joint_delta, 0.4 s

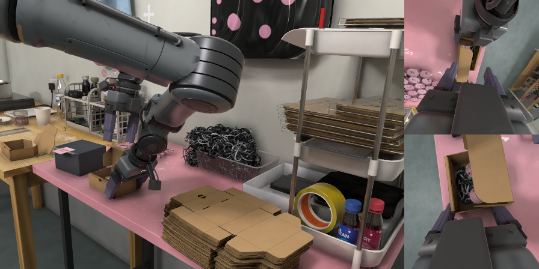R joints 68 40 -101 100 -39 0 52, 430 -47 19, 0 58 -82, 100 -1 0, 84. L joints 100 2 -115 81 -71 28 77, 450 -6 150, -24 0 -97, -97 1 24, 64. Torso joints 464. Base. Camera -92 -762 415, 74 62 -27, 65 -76 3

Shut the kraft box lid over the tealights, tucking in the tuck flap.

R500500500500500500500499 L464494488488515480496500 B500500500
